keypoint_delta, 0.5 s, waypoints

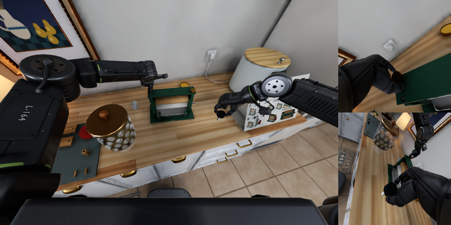R 230 395 304, 0 100 0, -92 0 40, 18, tips 13 18 104, 13 59 106, 6 38 53, -9 36 47, -19 35 43. L -113 444 525, -1 100 1, 38 2 -93, 20, tips 13 -17 104, 13 -62 105, 5 -36 62, -8 -34 55, -18 -33 50. Base. Head 0 52. Camera 660, 0 79 61, 100 0 0

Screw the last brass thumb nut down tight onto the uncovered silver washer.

R500500500486499505513499493t501514497i502486496m500500501r500499500l500500500 L500499499492501506509501495t500494500i500505500m500500499r500499500l500500500 B500500500
